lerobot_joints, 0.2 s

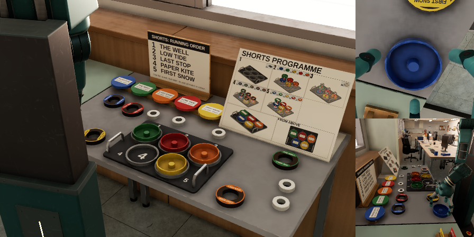R joints -48 19 96 -40 -100 -116, 408 260 47, 1 0 -100, -88 47 0, 110, tips 0 -63 153, 55 32 153, -55 32 153. Torso joints 658. Base. Camera -874 -559 954, 81 24 -53, 26 -96 -2
{"j1.pos": -48.0, "j2.pos": 18.5, "j3.pos": 96.1, "j4.pos": -39.5, "j5.pos": -100.1, "j6.pos": -116.1, "grip.pos": 75, "thumb_x.pos": 0.0, "thumb_y.pos": -63.3, "thumb_z.pos": 152.7, "index_x.pos": 54.8, "index_y.pos": 31.6, "index_z.pos": 152.5, "middle_x.pos": -55.1, "middle_y.pos": 31.8, "middle_z.pos": 152.8, "t1.pos": 657.9, "forward.pos": 0.0, "left.pos": 0.0, "turn_left.pos": 0.0}

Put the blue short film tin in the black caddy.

{"j1.pos": -47.5, "j2.pos": 18.9, "j3.pos": 93.4, "j4.pos": -39.1, "j5.pos": -98.8, "j6.pos": -114.9, "grip.pos": 74, "thumb_x.pos": 0.0, "thumb_y.pos": -61.4, "thumb_z.pos": 152.7, "index_x.pos": 54.0, "index_y.pos": 31.2, "index_z.pos": 152.5, "middle_x.pos": -54.9, "middle_y.pos": 31.8, "middle_z.pos": 152.7, "t1.pos": 657.9, "forward.pos": 0.0, "left.pos": 0.0, "turn_left.pos": 0.0}
